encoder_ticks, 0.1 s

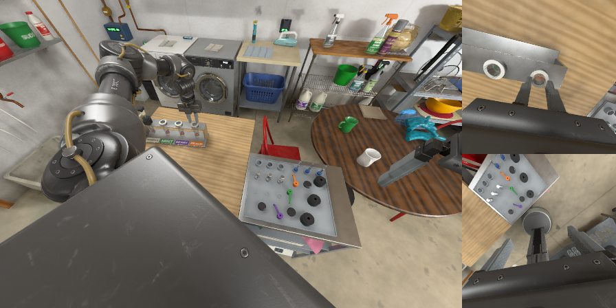R joints 158 15 -126 125 -40 46 -160, 367 -123 1359, 0 0 -100, 0 -100 0, 110. L joints 95 66 -122 68 -66 12 -51, 464 648 1014, 0 0 -100, 58 -82 0, 28. Torso joints 899. Base. Head 42 53. Camera 106 50 1587, 45 40 -80, 66 -75 0
3847,2219,619,3473,1596,2572,232,110,3133,2799,664,2817,1300,2185,1465,28,899,0,0,2048,2522,2650

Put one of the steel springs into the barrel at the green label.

3847,2220,619,3474,1596,2572,232,110,3152,2806,671,2846,1279,2171,1480,35,899,0,0,2048,2521,2650
